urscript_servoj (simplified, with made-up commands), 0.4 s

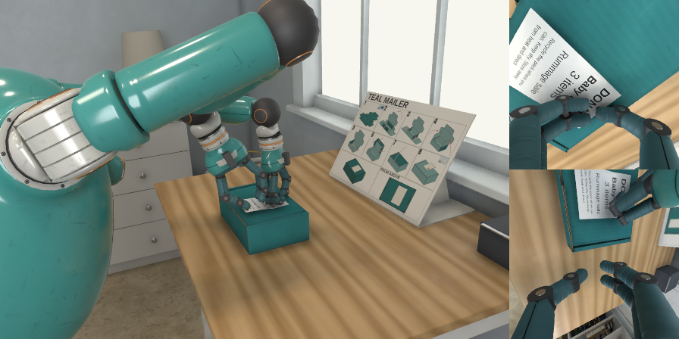R joints 125 53 -105 132 74 -79 124, 419 -133 148, 37 -21 -90, 87 -26 42, 17, tips 0 -18 145, 12 16 147, -12 16 146. L joints 97 20 -70 63 79 -81 -94, 560 -59 69, 5 -10 -99, 91 42 1, 6, tips 0 10 123, 12 -14 124, -12 -11 126. Torso joints 435. Base. Camera -67 -819 524, 55 76 -34, 79 -61 -7
right: servoj([2.1748, 0.9337, -1.8239, 2.3002, 1.2960, -1.3747, 2.1698])
right: rq_move(220)
right: set_thumb([0.000, -0.018, 0.145])
right: set_index([0.012, 0.016, 0.147])
right: set_middle([-0.012, 0.016, 0.146])
left: servoj([1.7003, 0.3554, -1.2228, 1.0915, 1.3776, -1.4150, -1.6323])
left: rq_move(244)
left: set_thumb([0.000, 0.010, 0.123])
left: set_index([0.012, -0.014, 0.124])
left: set_middle([-0.012, -0.011, 0.126])
set_torso([0.435])
set_base([0.000, 0.000, 0.0000])

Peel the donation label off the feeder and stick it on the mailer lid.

right: servoj([2.1798, 1.3251, -1.8519, 2.4454, 1.2578, -1.2618, 1.9262])
right: set_thumb([0.000, -0.018, 0.146])
right: set_index([0.012, 0.017, 0.146])
left: servoj([1.6886, 0.3569, -1.2305, 1.0858, 1.3682, -1.4022, -1.6390])
left: rq_move(215)
left: set_thumb([0.000, 0.019, 0.129])
left: set_index([0.012, -0.018, 0.130])
left: set_middle([-0.012, -0.018, 0.130])
set_torso([0.433])
set_base([0.000, 0.000, 0.0002])
